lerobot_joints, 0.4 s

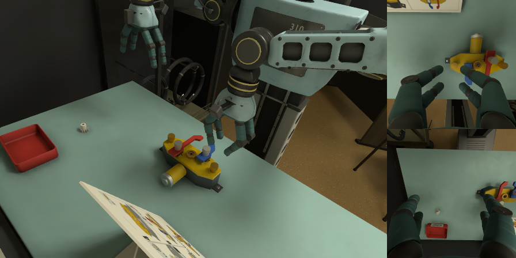R joints -3 118 17 127 -60 83 130, 358 -299 241, 0 0 -100, 0 100 0, 112, tips 19 -66 131, 19 66 131, -19 66 131, -19 -66 131. L joints 114 26 -109 111 -78 74 -11, 417 44 158, 9 0 -100, -3 -100 0, 29, tips 19 23 131, 19 -23 131, -19 -23 131, -19 23 131. Torso joints 704. Base. Camera 818 219 524, -65 -43 -62, -62 77 12
{"right_j1.pos": -3.3, "right_j2.pos": 117.7, "right_j3.pos": 17.0, "right_j4.pos": 126.9, "right_j5.pos": -60.2, "right_j6.pos": 83.3, "right_j7.pos": 130.1, "right_grip.pos": 100, "right_thumb_x.pos": 18.6, "right_thumb_y.pos": -65.8, "right_thumb_z.pos": 131.2, "right_index_x.pos": 18.6, "right_index_y.pos": 65.7, "right_index_z.pos": 131.2, "right_middle_x.pos": -18.6, "right_middle_y.pos": 65.7, "right_middle_z.pos": 131.2, "right_ring_x.pos": -18.6, "right_ring_y.pos": -65.7, "right_ring_z.pos": 131.2, "left_j1.pos": 113.7, "left_j2.pos": 26.0, "left_j3.pos": -108.8, "left_j4.pos": 111.0, "left_j5.pos": -77.9, "left_j6.pos": 74.5, "left_j7.pos": -11.1, "left_grip.pos": 26, "left_thumb_x.pos": 18.6, "left_thumb_y.pos": 23.1, "left_thumb_z.pos": 131.1, "left_index_x.pos": 18.6, "left_index_y.pos": -22.5, "left_index_z.pos": 130.9, "left_middle_x.pos": -18.6, "left_middle_y.pos": -22.5, "left_middle_z.pos": 130.9, "left_ring_x.pos": -18.6, "left_ring_y.pos": 22.7, "left_ring_z.pos": 130.9, "t1.pos": 703.8, "forward.pos": 0.0, "left.pos": 0.0, "turn_left.pos": 0.0}

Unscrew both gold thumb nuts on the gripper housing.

{"right_j1.pos": -2.9, "right_j2.pos": 117.5, "right_j3.pos": 16.8, "right_j4.pos": 127.1, "right_j5.pos": -60.3, "right_j6.pos": 83.4, "right_j7.pos": 130.3, "right_grip.pos": 100, "right_thumb_x.pos": 18.6, "right_thumb_y.pos": -65.8, "right_thumb_z.pos": 131.2, "right_index_x.pos": 18.6, "right_index_y.pos": 65.7, "right_index_z.pos": 131.2, "right_middle_x.pos": -18.6, "right_middle_y.pos": 65.7, "right_middle_z.pos": 131.2, "right_ring_x.pos": -18.6, "right_ring_y.pos": -65.7, "right_ring_z.pos": 131.2, "left_j1.pos": 113.8, "left_j2.pos": 26.1, "left_j3.pos": -108.8, "left_j4.pos": 111.3, "left_j5.pos": -77.9, "left_j6.pos": 74.5, "left_j7.pos": -10.9, "left_grip.pos": 27, "left_thumb_x.pos": 18.6, "left_thumb_y.pos": 22.7, "left_thumb_z.pos": 130.7, "left_index_x.pos": 18.6, "left_index_y.pos": -22.9, "left_index_z.pos": 131.0, "left_middle_x.pos": -18.6, "left_middle_y.pos": -22.9, "left_middle_z.pos": 131.0, "left_ring_x.pos": -18.6, "left_ring_y.pos": 23.1, "left_ring_z.pos": 130.9, "t1.pos": 703.8, "forward.pos": 18.7, "left.pos": 5.3, "turn_left.pos": -1.1}
